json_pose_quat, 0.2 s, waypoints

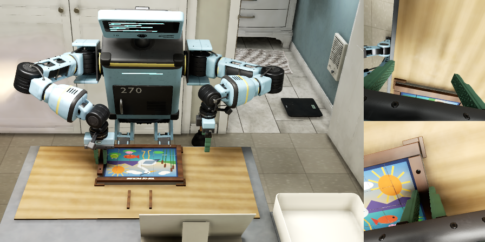R 465 -156 59, -3 0 -100, 0 -100 0, 19. L 387 260 102, -1 0 -100, 100 -1 -1, 110. Base. Camera 1920 44 1173, -84 6 -54, 5 100 4
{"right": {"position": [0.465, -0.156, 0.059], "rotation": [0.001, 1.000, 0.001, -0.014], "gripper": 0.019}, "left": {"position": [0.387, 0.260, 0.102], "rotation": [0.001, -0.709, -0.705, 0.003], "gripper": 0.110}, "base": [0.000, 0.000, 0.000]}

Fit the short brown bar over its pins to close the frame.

{"right": {"position": [0.465, -0.156, 0.055], "gripper": 0.013}}
